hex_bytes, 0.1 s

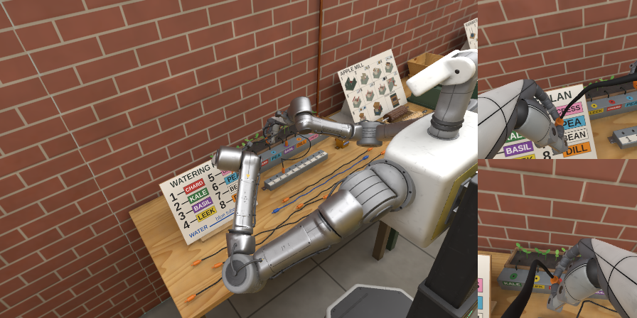R 37 754 1120, -43 89 -18, -34 3 94, 1, tips 18 39 121, 22 63 124, 7 49 68, -11 47 60. L -111 732 920, 26 90 34, 67 9 -74, 2, tips 17 -37 122, 19 -63 124, 7 -49 67, -11 -47 60. Base. Camera 1003, -7 60 80, 99 12 0

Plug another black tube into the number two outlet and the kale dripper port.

800800800800800800FFF80080080080680B810800800800800800800800800800800800800FFF800800800800800800800800800800800800800800800
